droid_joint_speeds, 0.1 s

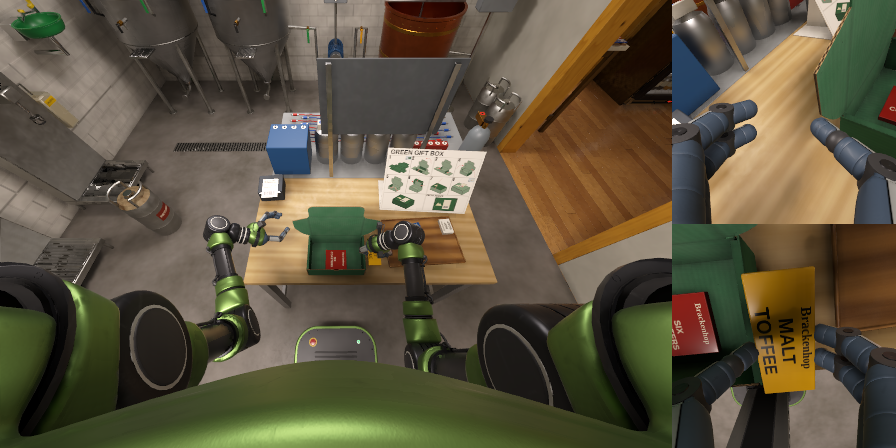R joints 0 -8 107 40 -90 90, 442 -155 115, 14 -1 -99, 0 -100 1, 45, tips 0 -30 145, 12 32 147, -12 32 147. L joints 25 5 84 55 -110 -14, 548 213 173, 65 -64 -41, -76 -55 -34, 46, tips 0 32 146, 12 -31 147, -12 -31 146. Torso joints 758. Base. Camera 100 0 947, 50 0 -87, -1 -100 0

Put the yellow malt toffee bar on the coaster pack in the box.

[-0.62, 0.26, -0.29, -0.09, 0.22, 0.54, 0.76, 0.000, 0.000, 0.000, 0.000, 0.000, 0.000, 0.000, 0.000, 0.000, 0.00, 0.00, 0.00, 0.00, 0.00, 0.00, 0.64, 0.000, 0.000, 0.000, 0.000, 0.000, 0.000, 0.000, 0.000, 0.000, 0.000, 0.000, 0.000, 0.00]
